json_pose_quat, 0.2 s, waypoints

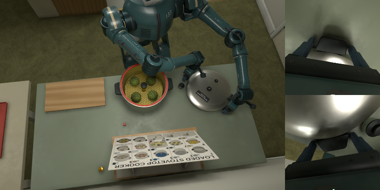R 334 166 796, 0 0 -100, 43 -90 0, 96. L 614 301 795, 1 0 -100, 44 -90 0, 96. Base. Camera 746 -326 1962, -31 13 -94, 36 93 1
{"right": {"position": [0.334, 0.166, 0.796], "rotation": [0.001, -0.975, -0.223, -0.002], "gripper": 0.096}, "left": {"position": [0.614, 0.301, 0.795], "rotation": [0.001, 0.974, 0.228, 0.003], "gripper": 0.096}, "base": [0.000, 0.000, 0.000]}

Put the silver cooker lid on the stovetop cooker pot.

{"right": {"position": [0.333, 0.166, 0.796]}}
